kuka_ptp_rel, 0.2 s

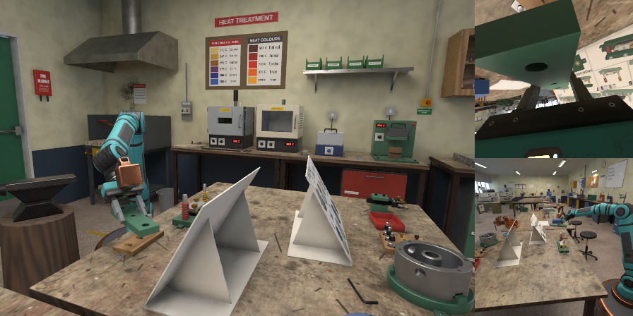R joints -12 14 92 39 37 -54, 897 271 135, 55 51 -66, -68 74 0, 56. Base. Camera 1662 564 445, -99 2 -17, 1 100 2

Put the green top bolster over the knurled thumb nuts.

PTP_REL {A1 -3.89, A2 -3.90, A3 3.83, A4 -12.92, A5 -5.12, A6 18.37}
GRIP(46.0)
